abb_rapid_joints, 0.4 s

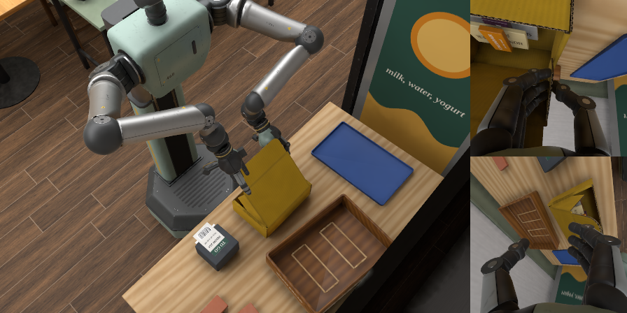R joints 122 34 -119 122 -60 -8 19, 546 -125 322, 43 9 -90, -83 42 -35, 64, tips 0 -42 145, 23 40 147, 0 40 146, -23 40 146. L joints 84 26 -118 121 -68 -68 98, 522 115 149, 74 0 -67, -5 100 -6, 0, tips 0 10 145, 23 -4 144, 0 -4 146, -23 -6 147. Torso joints 795. Base. Camera 1070 -594 1646, -40 34 -85, 71 70 -5
T_ROB_R: MoveAbsJ [122.2,33.9,-118.9,122.1,-60.4,-7.8,19.4], vmax, fine, tool0;
T_ROB_R: g_MoveTo 64.3;
T_ROB_R: Set_thumb [0.0,-41.7,144.5];
T_ROB_R: Set_index [23.0,40.1,146.6];
T_ROB_R: Set_middle [0.0,40.3,146.4];
T_ROB_R: Set_ring [-23.0,40.3,146.0];
T_ROB_L: MoveAbsJ [83.8,26.3,-118.2,120.7,-68.5,-68.3,98.2], vmax, fine, tool0;
T_ROB_L: g_MoveTo 0.0;
T_ROB_L: Set_thumb [0.0,10.5,144.8];
T_ROB_L: Set_index [23.0,-3.8,144.1];
T_ROB_L: Set_middle [0.0,-4.4,146.2];
T_ROB_L: Set_ring [-23.0,-5.5,146.6];
Set_torso [795.1];
Set_base [0.0,0.0,0.0];

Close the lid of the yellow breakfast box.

T_ROB_R: MoveAbsJ [119.9,16.4,-116.1,108.8,-63.0,1.7,8.6], vmax, fine, tool0;
T_ROB_R: g_MoveTo 72.2;
T_ROB_R: Set_thumb [0.0,-45.2,144.5];
T_ROB_R: Set_index [23.0,43.7,146.6];
T_ROB_R: Set_middle [0.0,43.9,146.4];
T_ROB_R: Set_ring [-23.0,42.7,146.0];
T_ROB_L: MoveAbsJ [84.0,26.3,-118.3,120.5,-68.1,-67.4,97.5], vmax, fine, tool0;
T_ROB_L: Set_thumb [0.0,-9.6,134.8];
T_ROB_L: Set_index [23.0,6.5,138.6];
T_ROB_L: Set_middle [0.0,7.1,140.8];
T_ROB_L: Set_ring [-23.0,2.2,143.5];
Set_torso [793.9];
Set_base [0.0,0.1,0.0];
